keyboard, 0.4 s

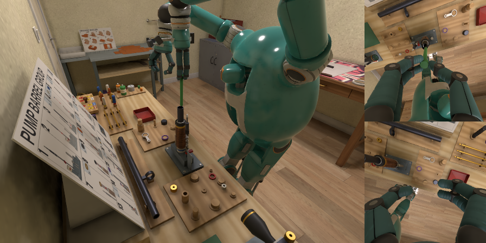R -100 284 842, -16 97 -20, -75 1 66, 45, tips 0 -32 130, 12 30 130, -12 31 130. L -6 228 660, 0 100 -1, -15 1 99, 8, tips 0 13 145, 12 -12 146, -12 -11 146. Base. Camera 617, -1 54 84, 100 1 0

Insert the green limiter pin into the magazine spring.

L> a4 f6 s5 x8
